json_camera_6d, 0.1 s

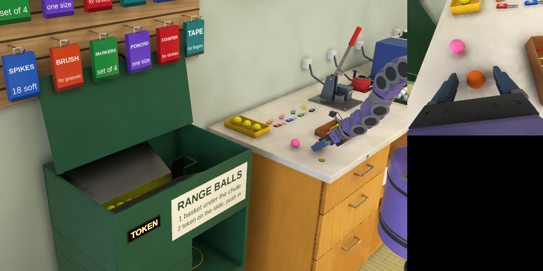R 515 41 2120, -62 43 65, 56 -34 76, 80. Base. Camera 1850, 1 -91 -42
{"arm": {"position": [0.515, 0.041, 2.120], "rotation": [-0.548, -0.836, 0.033, 0.561, -0.338, 0.756], "gripper": 0.080}, "base": [0.000, 0.000, 0.000]}

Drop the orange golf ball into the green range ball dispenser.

{"arm": {"position": [0.515, 0.042, 2.120], "rotation": [-0.547, -0.837, 0.033, 0.563, -0.338, 0.754], "gripper": 0.080}, "base": [0.000, 0.000, 0.000]}
